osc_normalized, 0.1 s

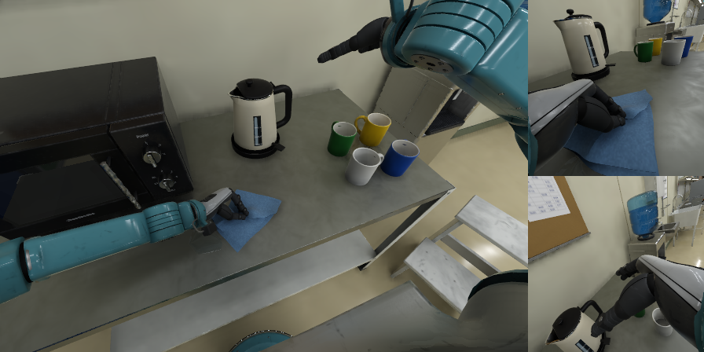R 498 -325 392, 80 27 -53, 32 -95 -1, 96, tips 15 -12 123, 21 106 124, 4 106 125. L 452 -82 17, -21 -54 -82, -85 51 -12, 0, tips 14 -41 124, 22 -51 126, 4 -54 121. Camera 143 -27 551, 60 -23 -77, -36 -93 0

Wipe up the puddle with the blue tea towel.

[0.000, 0.000, 0.000, 0.000, 0.000, 0.000, -1.00, 0.000, 0.000, 0.000, 0.000, 0.000, 0.000, 0.000, 0.000, 0.000, -0.064, 0.112, -0.005, 0.004, 0.008, 0.012, 1.00, 0.000, 0.000, 0.000, 0.000, 0.000, 0.000, 0.000, 0.000, 0.000]
